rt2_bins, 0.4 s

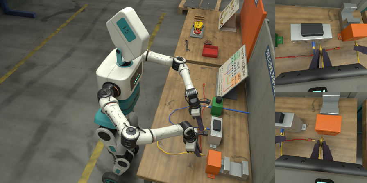R 613 -234 74, 37 15 -92, 5 -99 -14, 13. L 602 -42 74, 40 -17 -90, 8 -97 22, 13. Base. Camera 560 -1088 1270, -26 70 -67, 94 34 -1

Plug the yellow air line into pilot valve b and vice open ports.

0 129 129 118 127 128 131 255 129 128 118 127 127 125 255 128 128 128
